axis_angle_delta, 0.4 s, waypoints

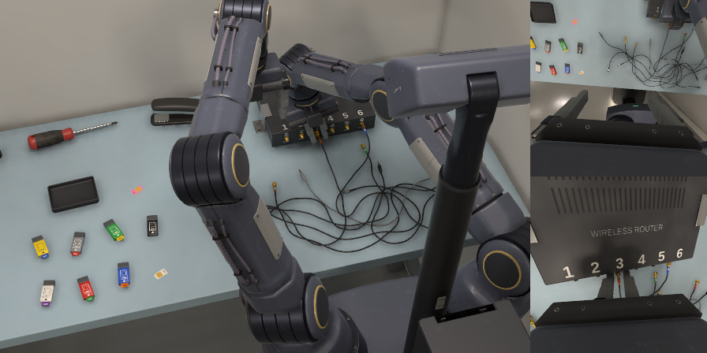R 604 -16 35, 0 -24 -97, 0 -97 24, 16. L 392 184 347, 0 0 -100, 0 -100 0, 110. Camera -687 410 1446, 64 -15 -75, -24 -97 -1

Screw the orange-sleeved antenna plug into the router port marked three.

right position: 0.0 0.3 -0.1; rotation: -1.00 -0.01 0.00 15.1; gripper: 0.0
left position: 0.0 0.0 0.0; rotation: 0.14 -0.98 -0.11 0.1
